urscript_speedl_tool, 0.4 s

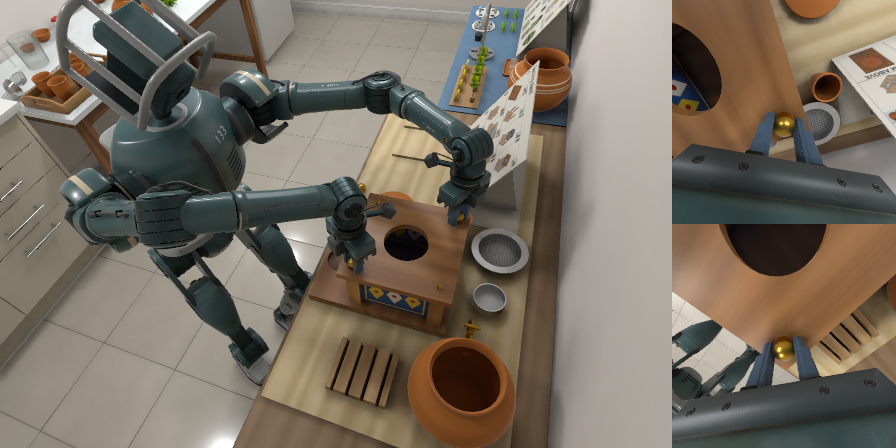R -34 767 510, 0 100 0, 57 0 -82, 27. L 211 767 622, 0 100 0, 80 0 60, 27. Base. Camera 955, -7 78 63, 100 9 0

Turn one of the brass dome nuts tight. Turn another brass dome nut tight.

speedl(in_tool([0.000, 0.000, 0.000, -0.01, 0.02, -0.01]), a=5) # right
rq_move(158) # right
speedl(in_tool([0.001, 0.000, 0.001, 0.00, 0.00, 0.01]), a=5) # left
rq_move(158) # left
set_base([0.000, 0.000, 0.000])
